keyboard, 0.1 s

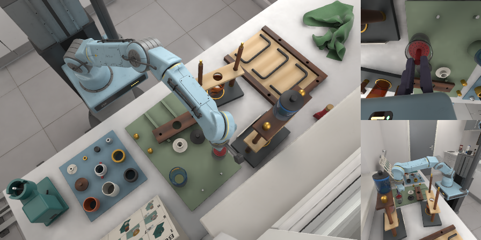R 94 924 239, 11 99 -9, -61 0 -79, 11. Base. Camera 1055, -5 93 35, 100 5 0

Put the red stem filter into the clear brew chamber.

> f11 x11
